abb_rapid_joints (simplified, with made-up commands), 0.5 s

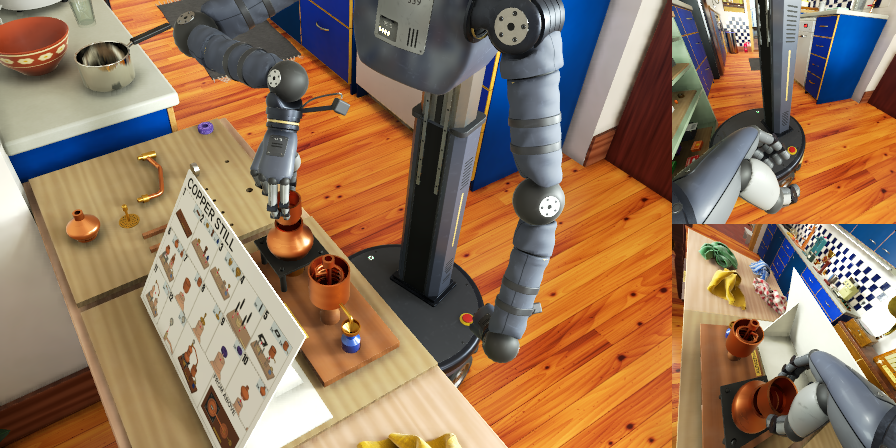R joints 67 27 -83 117 39 -77 61, 465 12 1011, -1 0 -100, 88 48 0, 49, tips 15 13 125, 24 77 126, 6 77 125, -10 43 55, -22 42 51. L joints 9 26 -38 27 70 -81 -119, 113 367 584, -58 21 -79, 33 94 1, 37, tips 15 -21 124, 21 -72 126, 4 -73 125, -13 -73 121, -28 -75 109. Torso joints 796. Base. Camera 1017 637 1758, -53 -48 -70, -67 74 0
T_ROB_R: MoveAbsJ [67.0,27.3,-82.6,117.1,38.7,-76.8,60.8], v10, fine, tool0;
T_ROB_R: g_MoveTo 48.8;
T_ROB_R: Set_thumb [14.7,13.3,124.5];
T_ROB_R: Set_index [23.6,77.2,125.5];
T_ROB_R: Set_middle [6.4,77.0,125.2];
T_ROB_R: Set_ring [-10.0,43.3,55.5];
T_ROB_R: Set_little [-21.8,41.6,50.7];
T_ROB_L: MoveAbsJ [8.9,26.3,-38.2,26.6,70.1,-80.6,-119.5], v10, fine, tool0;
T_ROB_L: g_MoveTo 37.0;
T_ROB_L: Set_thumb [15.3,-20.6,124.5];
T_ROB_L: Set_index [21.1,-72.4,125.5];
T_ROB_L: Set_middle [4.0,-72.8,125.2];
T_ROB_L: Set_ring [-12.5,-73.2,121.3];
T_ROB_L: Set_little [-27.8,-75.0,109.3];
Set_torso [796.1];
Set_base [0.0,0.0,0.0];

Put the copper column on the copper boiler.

T_ROB_R: MoveAbsJ [65.7,27.4,-83.1,116.5,37.3,-75.5,60.9], v30, fine, tool0;
T_ROB_R: g_MoveTo 34.1;
T_ROB_R: Set_thumb [15.4,32.2,121.6];
T_ROB_R: Set_index [22.6,67.9,124.3];
T_ROB_R: Set_middle [6.3,67.7,123.1];
T_ROB_R: Set_ring [-10.2,43.6,55.3];
T_ROB_R: Set_little [-21.4,41.6,50.7];
T_ROB_L: MoveAbsJ [9.0,26.2,-38.2,26.5,70.1,-80.6,-119.5], v10, fine, tool0;
T_ROB_L: g_MoveTo 37.4;
T_ROB_L: Set_thumb [15.4,-20.5,124.3];
T_ROB_L: Set_index [21.0,-72.8,125.2];
T_ROB_L: Set_middle [4.1,-73.0,125.3];
T_ROB_L: Set_little [-27.8,-75.1,109.3];
